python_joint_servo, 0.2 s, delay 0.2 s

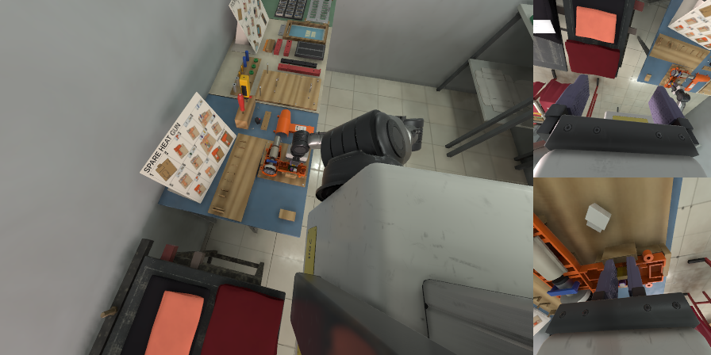R joints -54 33 18 116 38 -67 -86, 103 -468 919, 1 1 -100, -100 8 -1, 17. L joints 124 32 -94 101 121 -99 70, 454 118 1521, 0 0 -100, 0 -100 0, 94. Torso joints 587. Base. Head -80 69. Camera 170 -56 1711, 6 -36 -93, -98 -17 0
right.servo_j([-0.937, 0.583, 0.322, 2.017, 0.664, -1.172, -1.496])
right.gripper.move(0.017)
left.servo_j([2.163, 0.565, -1.641, 1.757, 2.110, -1.720, 1.215])
left.gripper.move(0.094)
torso.move(0.587)
base.move(0.000, 0.000, 0.000)
head.move(-1.396, 1.198)

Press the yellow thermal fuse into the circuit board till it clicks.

right.servo_j([-0.937, 0.574, 0.308, 2.022, 0.650, -1.175, -1.489])
right.gripper.move(0.000)
left.servo_j([2.163, 0.566, -1.641, 1.758, 2.111, -1.721, 1.215])
head.move(-1.394, 1.198)
